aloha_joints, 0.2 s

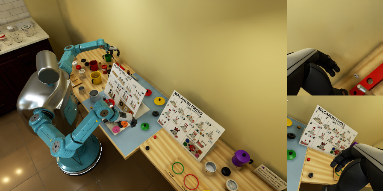R joints 115 46 -69 80 80 -90 23, 599 -287 325, 0 0 -100, 99 17 0, 44, tips 15 17 124, 24 76 125, 6 76 125. L joints 135 105 -115 97 59 -66 37, 417 662 113, 5 5 -100, -77 -64 -8, 42, tips 15 -19 125, 24 -75 125, 6 -76 125. Torso joints 255. Base. Camera 695 -840 1199, 0 67 -75, 100 -1 0
[2.348, 1.824, -2.002, 1.697, 1.028, -1.150, 0.641, 0.44, 0.015, -0.019, 0.125, 0.024, -0.075, 0.125, 0.006, -0.076, 0.125, 2.011, 0.801, -1.201, 1.391, 1.395, -1.567, 0.401, 0.46, 0.015, 0.017, 0.124, 0.024, 0.076, 0.125, 0.006, 0.076, 0.125, 0.255, 0.000, 0.000, 0.000]

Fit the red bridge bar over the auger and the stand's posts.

[2.300, 1.835, -2.068, 1.675, 1.006, -1.026, 0.676, 0.43, 0.015, -0.018, 0.124, 0.024, -0.075, 0.125, 0.006, -0.076, 0.125, 2.012, 0.802, -1.200, 1.393, 1.396, -1.568, 0.402, 0.46, 0.015, 0.018, 0.125, 0.024, 0.077, 0.125, 0.006, 0.076, 0.125, 0.255, 0.000, 0.000, 0.000]
